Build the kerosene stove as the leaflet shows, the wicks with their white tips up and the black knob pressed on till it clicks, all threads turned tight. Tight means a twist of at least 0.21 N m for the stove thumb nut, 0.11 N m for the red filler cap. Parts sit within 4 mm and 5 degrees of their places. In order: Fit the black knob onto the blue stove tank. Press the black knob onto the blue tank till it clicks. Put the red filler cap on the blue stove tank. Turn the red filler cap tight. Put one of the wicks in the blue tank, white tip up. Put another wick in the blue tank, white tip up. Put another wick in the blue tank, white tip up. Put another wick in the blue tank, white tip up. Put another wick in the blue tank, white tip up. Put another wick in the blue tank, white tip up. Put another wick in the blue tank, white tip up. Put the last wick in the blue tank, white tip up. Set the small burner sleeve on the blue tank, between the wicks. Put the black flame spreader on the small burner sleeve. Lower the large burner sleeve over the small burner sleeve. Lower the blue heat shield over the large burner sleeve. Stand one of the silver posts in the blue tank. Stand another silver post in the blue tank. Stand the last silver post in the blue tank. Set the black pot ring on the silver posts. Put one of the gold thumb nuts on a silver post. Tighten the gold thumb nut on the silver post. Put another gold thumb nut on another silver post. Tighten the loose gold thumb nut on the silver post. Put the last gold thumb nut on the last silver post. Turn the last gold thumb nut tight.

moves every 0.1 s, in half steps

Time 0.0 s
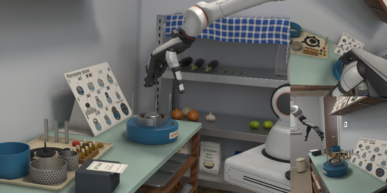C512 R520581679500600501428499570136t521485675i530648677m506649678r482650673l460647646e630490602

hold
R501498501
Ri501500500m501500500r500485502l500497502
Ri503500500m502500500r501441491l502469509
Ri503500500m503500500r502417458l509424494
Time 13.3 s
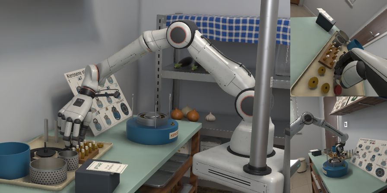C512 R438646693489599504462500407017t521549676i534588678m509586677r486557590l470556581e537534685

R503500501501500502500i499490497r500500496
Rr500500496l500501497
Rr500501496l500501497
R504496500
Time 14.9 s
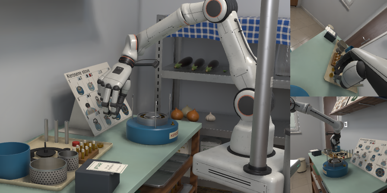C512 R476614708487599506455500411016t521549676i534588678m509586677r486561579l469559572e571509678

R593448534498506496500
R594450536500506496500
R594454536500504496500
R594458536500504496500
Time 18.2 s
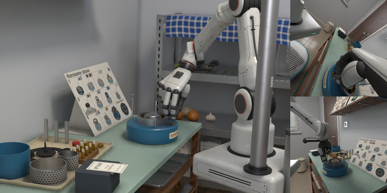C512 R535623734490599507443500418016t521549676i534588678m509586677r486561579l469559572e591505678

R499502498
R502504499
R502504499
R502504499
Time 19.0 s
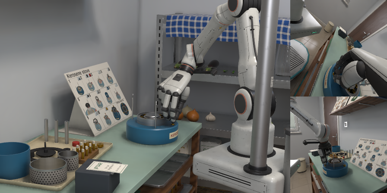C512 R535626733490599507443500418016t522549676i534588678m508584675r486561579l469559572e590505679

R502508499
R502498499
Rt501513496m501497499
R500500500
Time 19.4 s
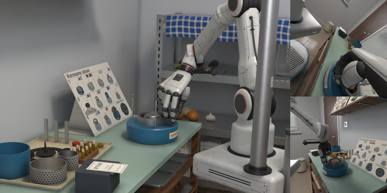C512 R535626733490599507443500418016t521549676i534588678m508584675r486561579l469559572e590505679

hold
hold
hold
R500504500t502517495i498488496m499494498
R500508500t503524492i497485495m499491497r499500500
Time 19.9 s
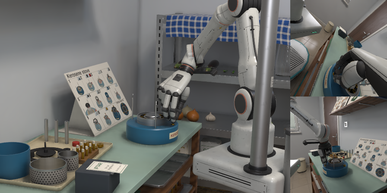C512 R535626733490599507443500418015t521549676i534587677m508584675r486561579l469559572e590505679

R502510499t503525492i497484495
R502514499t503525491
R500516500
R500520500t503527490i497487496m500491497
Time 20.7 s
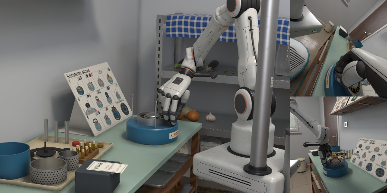C512 R535629733490599507443500418002t520559673i534585677m508578674r485561579l469559572e589506681

R500496500t504515495
R502492499t505517493i497485495m500496498
R502488499t505519493i496484494m500495498
R502488499t504517495i497484495
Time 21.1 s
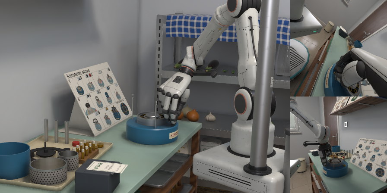C512 R535628733490599507443500418002t520558673i534585677m508577674r485561579l469559572e590505680

R500492500t504516495m500496499
Rt504515495i497486496m500497499
Rt504512496i497489497m500498500
Rt504509497i497491497m501500500
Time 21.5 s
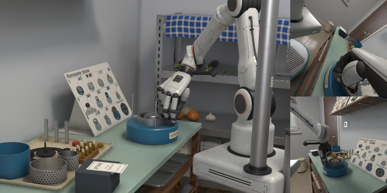C512 R535627734490599507443500418003t521558674i534586678m508578675r485561579l469559572e590505680

Rt503505498i498492497m501501500
R502498499t503504499m500502500
R502496499t502503500i498492498m500502501
R502494499t502506499i498489497m500501501
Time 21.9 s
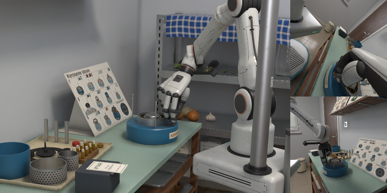C512 R535627734490599507443500418006t521555675i534585678m508579676r485561579l469559572e590505679

Rt502509497m500499500
R502496499t502505498i499495498m500501500
R502496499t502503499i499496499m500502501
Rt502502500m500503501
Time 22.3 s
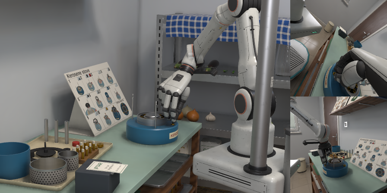C512 R535626734490599507443500418007t521554675i534584678m508581676r485561579l469559572e590505679

Rt502503499i499495498m500501500
Rt501502499i499496498m500501500
Rt501501499i499498499m500501500r500500501
Rt501503499i499497499l501500501
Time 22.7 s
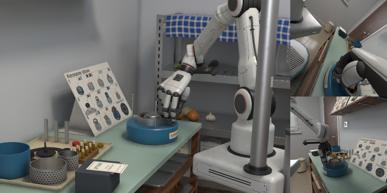C512 R535626734490599507443500418009t521553675i533584677m508582676r485561580l469559573e590505679

R499502498t501505499i499496499m500499500
R499506498t501507498r500500499
R502508499i499495499m500498499l500500499
R502508499
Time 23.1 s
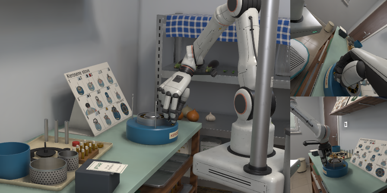C512 R535627733490599507443500418007t521554675i533584678m508581676r486561580l469559573e590505680

R502508499i499494498r500501499
R500508500t502508498i499493498m500498500
R500508500t502510497m500498499
R502508499
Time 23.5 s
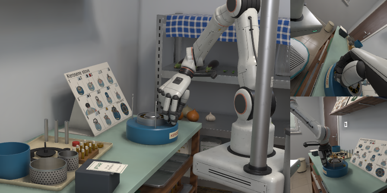C512 R535629734490599507443500418006t521555675i533583677m508580676r486561579l469559572e589506681

R502508499i499493498m500498499
Rt502511497
R502502499t502512496i499492498m500497499
R502494499t503513496
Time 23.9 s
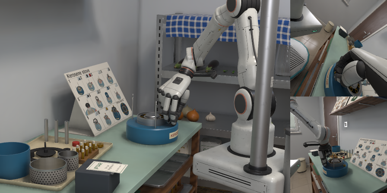C512 R535629734490599507443500418005t520555675i534583678m508580676r486561579l469559572e589506681

R502488499t503512496
R502486499500500500500t502508498i498493498m500498500
R502490499t502504499i499494498m500500501
Ri499495498
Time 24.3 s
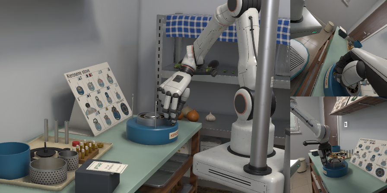C512 R535627733490599507443500418006t521554675i534583678m509580677r486561579l469559572e590505680

Rt502503499m500501500
Ri499497499
Rt501502500m500501500r500500501l501500501
Rt501504499
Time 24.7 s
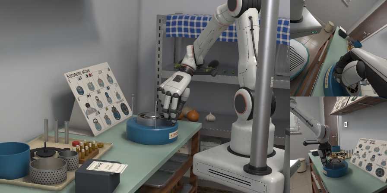C512 R535627733490599507443500418008t521553676i534583678m509581677r486561580l469559573e590505680

R500496500t501502500r500499501
Rr500499502l501499502
R502496499i499497499
R502494499t501502499m500501500r500499502l501499502
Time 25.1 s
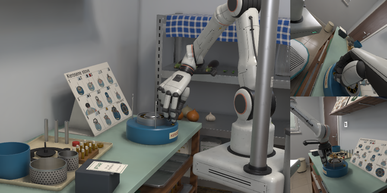C512 R535626734490599507443500418008t521553676i534583678m509581677r486560582l469558575e590505679

Ri500498500r500499502
Rt501501500l501500502
Rt501502499
Rt501503499i499497499
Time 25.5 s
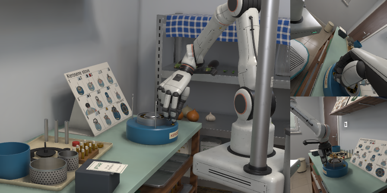C512 R535626734490599507443500418009t521553676i534583678m509582677r486559584l470558576e590505679

Rm500499500l500500499
Rr499500499
R501502497t501504500r499501499
R501506497r500501498
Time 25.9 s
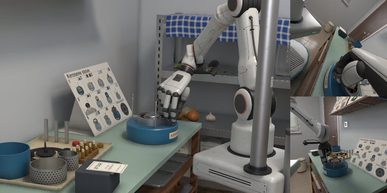C512 R535626733490599507443500418008t521553676i534583678m509582677r486559583l469558576e590505679

R502508499l501500499
R502508499t501503499r500500499
R500508500t501501499r500500501l501500501
R500508500r500499502
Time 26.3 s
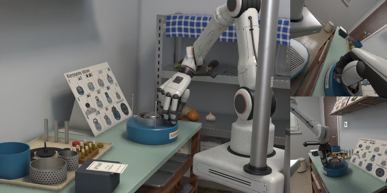C512 R535628733490599507443500418008t521553676i534583678m509582677r486560583l470558575e590506680

R500508500r500499503l500500502
R502508499
R502510499t501503499
R503512501t501506499m500499500r500501499
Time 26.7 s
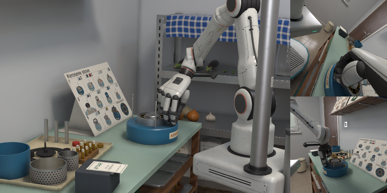C512 R535629733490599506442499418008t521552676i533582677m509581677r486559585l469558577e589506681

R503514501t501507498i500497499r499501497l501500498
Rt501509498m500498499r499501496l501501497
R502506499i499496499m500498499
R502496499t502509497r500501497l500501498
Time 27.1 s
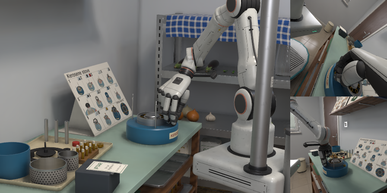C512 R535629733490599506442499418006t520554676i533582677m509581677r485560581l469559574e589506681

R502490499t502507498i499496499r500502498l500501498
R502484499t502505499
R502486499t501504499m500499500r500501499
hold
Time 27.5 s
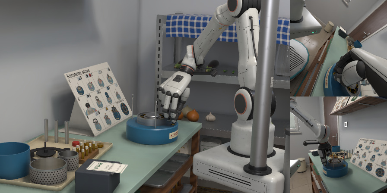C512 R535627733490599507443500418007t521554676i533583678m509581677r486561580l469560572e590505679

Rt501502499i500497499m500501500
R500500500t501501500i500498500m500501500r500499502l501499502
Rr500498504l501498503
Rr500498504l501498504
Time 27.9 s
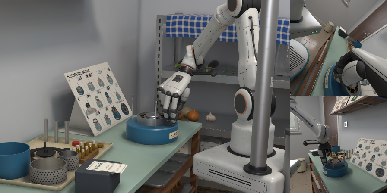C512 R535627733490599507443500418008t521553676i534583678m509582677r486560583l469558575e590505680

R502498499r500499503
Ri499497499l501500502
R502496499r500500502
R502494499t501501499i500498499l501500502
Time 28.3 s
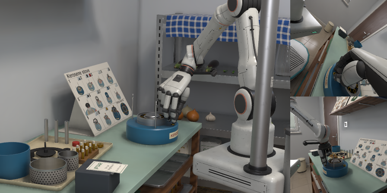C512 R535626733490599507443500418008t521553676i534583678m509582677r486559585l470557577e590505679

Rt501501500m500500501r500499502l501499502
R502496499i500499500r500499503l501499502
Rt500503500i499498500m500499500r500499502
R500498500r499500500
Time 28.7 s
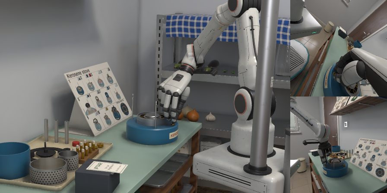C512 R535626733490599507443500418008t521553677i534583678m509582678r486558588l470556580e590505679

Ri499497499l500501499
Ri500497499r500500499
Rt501502499i500498499l501500500
R500498500496494493500t501501500i500499500l500500501
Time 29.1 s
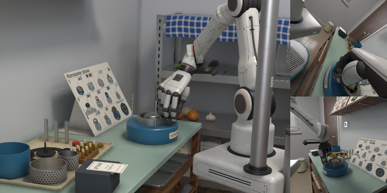C512 R535626733491599506443500418008t521553677i534583678m509582677r486558587l470557579e590505679

R496498502489486483500t500500501i499500500
R495500503488486481500t500499500i500501500m500501500
Rt500498500i500502500m500502500
Rt500498499i500503500m500503500l501500500
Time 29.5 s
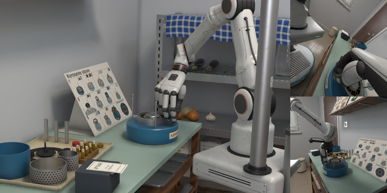C512 R535626734500600500449500414011t521551677i534584678m509583677r486558587l469557580e586508685

Rt500497500r500500501
R502498499500500500500i499500500r500500503l501499502
Ri500499500l500500502
Rr500500503l500500502
